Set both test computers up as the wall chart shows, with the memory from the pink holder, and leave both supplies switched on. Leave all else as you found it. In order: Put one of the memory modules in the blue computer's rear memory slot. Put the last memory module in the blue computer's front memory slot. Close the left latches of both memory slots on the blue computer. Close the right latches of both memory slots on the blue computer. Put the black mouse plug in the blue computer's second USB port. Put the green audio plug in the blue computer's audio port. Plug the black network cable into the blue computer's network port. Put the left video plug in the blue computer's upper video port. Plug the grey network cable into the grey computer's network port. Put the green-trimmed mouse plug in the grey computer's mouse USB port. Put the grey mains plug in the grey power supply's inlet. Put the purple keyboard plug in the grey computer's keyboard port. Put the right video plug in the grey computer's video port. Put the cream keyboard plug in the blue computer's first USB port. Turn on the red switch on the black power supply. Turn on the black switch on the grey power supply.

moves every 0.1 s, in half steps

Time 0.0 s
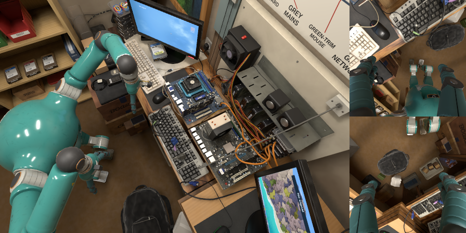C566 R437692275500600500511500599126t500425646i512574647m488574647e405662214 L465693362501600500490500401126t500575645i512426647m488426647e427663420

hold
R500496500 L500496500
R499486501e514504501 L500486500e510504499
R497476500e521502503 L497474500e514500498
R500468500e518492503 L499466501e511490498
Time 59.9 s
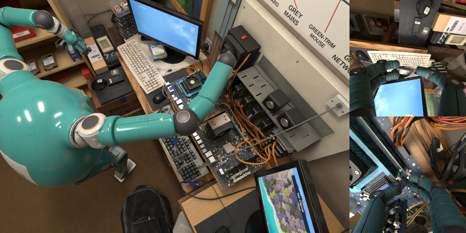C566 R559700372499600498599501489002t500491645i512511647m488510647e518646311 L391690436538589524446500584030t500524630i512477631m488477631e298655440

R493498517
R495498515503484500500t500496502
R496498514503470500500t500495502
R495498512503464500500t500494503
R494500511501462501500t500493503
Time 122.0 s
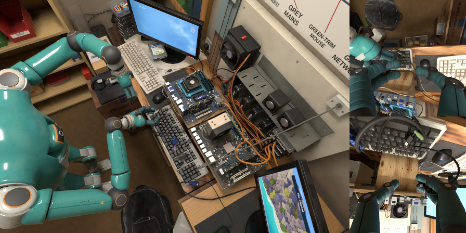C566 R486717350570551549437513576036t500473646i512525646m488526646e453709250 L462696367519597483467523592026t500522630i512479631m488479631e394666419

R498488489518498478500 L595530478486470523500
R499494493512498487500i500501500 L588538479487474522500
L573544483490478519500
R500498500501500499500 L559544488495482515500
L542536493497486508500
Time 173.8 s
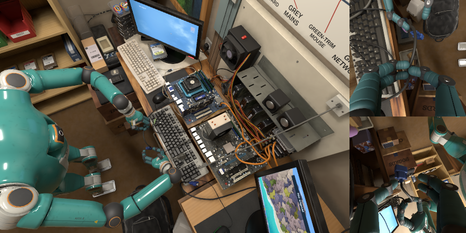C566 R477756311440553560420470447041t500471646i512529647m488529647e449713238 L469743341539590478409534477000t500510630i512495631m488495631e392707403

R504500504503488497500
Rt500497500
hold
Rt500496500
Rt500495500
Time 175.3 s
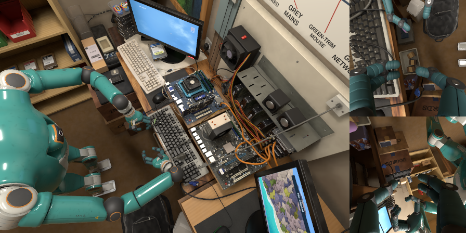C566 R476757311438553558423471443042t500470646i512529647m488529647e449714242 L469743341539590478409534477029t500524630i512478630m488478631e392707403

Rt500494499
L501500501
hold
Rt500495500
hold
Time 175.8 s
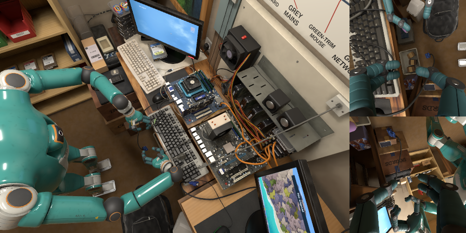C566 R476757311438553558423471443043t500469645i512529647m488529647e449714241 L469743341539590478409534477029t500524630i512478630m488478631e392707403

hold
hold
L501498501
L499494501
L496488504
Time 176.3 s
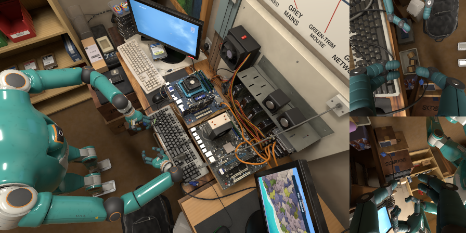C566 R476757311438553558423471443043t500469645i512529647m488529647e449714241 L469742341539590478409534477029t500524630i512478630m488478631e392707403

L494482508t500497500m500501500
L499478511506502500500t500496499i500501500
L508476515513506499500t500492497i500505498m500505498
L517482519521510500500t500498499i500502499m500502499
L531488526530512500500t500494497i500506498m500506498
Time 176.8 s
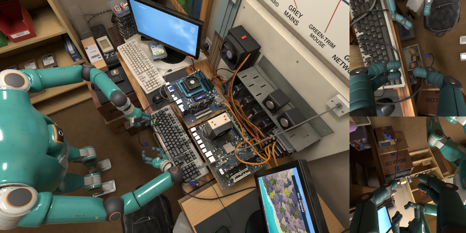C566 R476757311438553558423471443043t500469645i512529647m488529647e449714241 L469737344539591483408536482021t500518628i512480629m488480630e395702405

L537492526534514499500t500503501i500499501m500499501
L537496526533514498500t500498500i500503500m500503500
Rt500496501 L530498522526510499500t500504503i500499502m500498502
L522498516517506498500t500502502i500499501m500499501
L512500508510504499500
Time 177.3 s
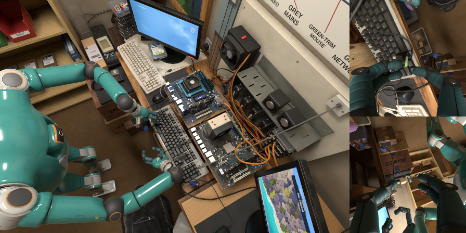C566 R476757311438553558423471443043t500469646i512529647m488529647e449714241 L478735351539592504408539503019t500518629i512482630m488482630e403694401

Rt500496500 Lt500501500
hold
Rt500496499
hold
Rt500496499
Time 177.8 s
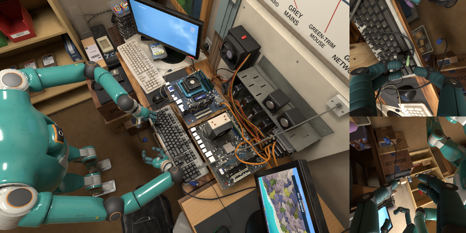C566 R476757311438553557423471443042t500470646i512529647m488529647e449714242 L478735351539592506408539505022t500520629i512481630m488481631e404694401

hold
L503504500
hold
hold
hold
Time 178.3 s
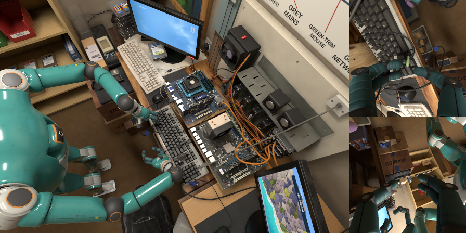C566 R476757311438553558423471443042t500470645i512529647m488529647e449714241 L479735351539592506408539505022t500520629i512481630m488481631e404694400

hold
Rt500494500
hold
hold
hold
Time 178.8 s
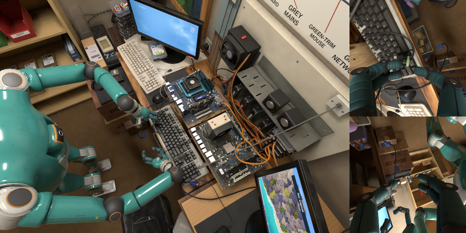C566 R476757311438553558423471443042t500470645i512529647m488529647e449714241 L479735351539592506408539505022t500520629i512481630m488481631e404694400

hold
hold
hold
hold
hold
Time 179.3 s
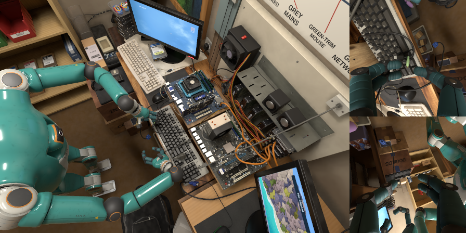C566 R476757311438553558423471443042t500470645i512529647m488529647e449714241 L479735351539592506408539505022t500520629i512481630m488481631e404694400

hold
hold
hold
hold
Rt500494500
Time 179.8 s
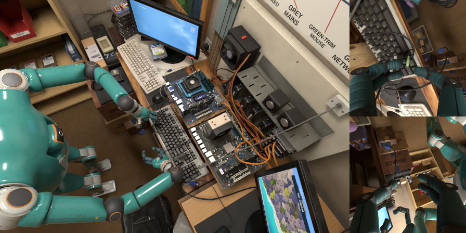C566 R476757311438553558423471443042t500470645i512529647m488529647e449714241 L479735351539592506408539505022t500520629i512481630m488481631e404694400

hold
hold
hold
hold
hold
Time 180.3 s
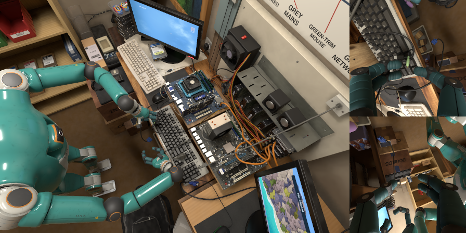C566 R476757311438553558423471443043t500469646i512529647m488529647e449714241 L479735351539592506408539505022t500520629i512481630m488481631e404694400

hold
Rt500495500
hold
hold
hold
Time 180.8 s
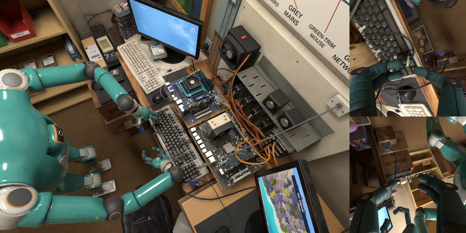C566 R476757311438553558423471443043t500469646i512529647m488529647e449714241 L479735351539592506408539505022t500520629i512481630m488481631e404694400

hold
hold
hold
Rt500496500
hold
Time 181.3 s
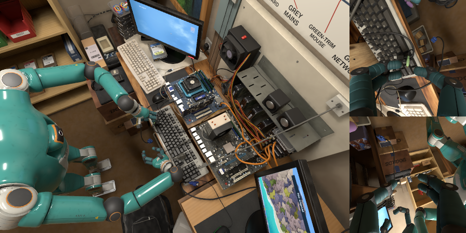C566 R476757311438553558423471443043t500469646i512529647m488529647e449714241 L479735351539592506408539505022t500520629i512481630m488481631e404694400

hold
hold
hold
hold
hold
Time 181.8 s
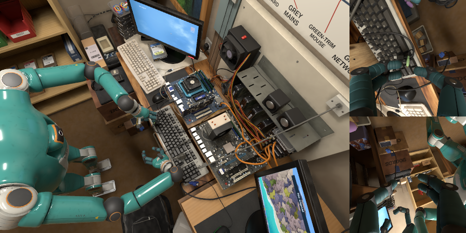C566 R476757311438553558423471443043t500469646i512529647m488529647e449714241 L479735351539592506408539505022t500520629i512481630m488481631e404694400

hold
hold
hold
hold
Rt500496499
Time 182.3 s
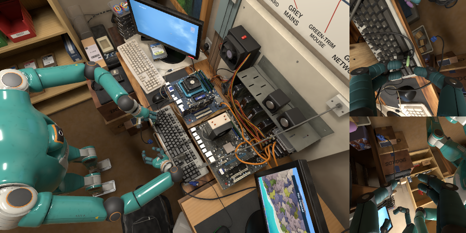C566 R476757311438553558423471443043t500469646i512529647m488529647e449714241 L479735351539592506408539505022t500520629i512481630m488481631e404694400

hold
hold
hold
Rt500495500
hold
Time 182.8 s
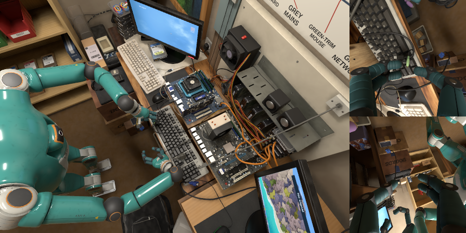C566 R476757311438553558423471443042t500470645i512529647m488529647e449714241 L479735351539592506408539505022t500520629i512481630m488481631e404694400

hold
hold
hold
Rt500494501
hold
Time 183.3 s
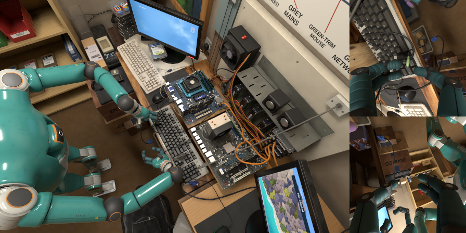C566 R476757311438553558423471443042t500470645i512529647m488529647e449714241 L479735351539592506408539505022t500520629i512481630m488481631e404694400

hold
hold
hold
hold
Rt500497499
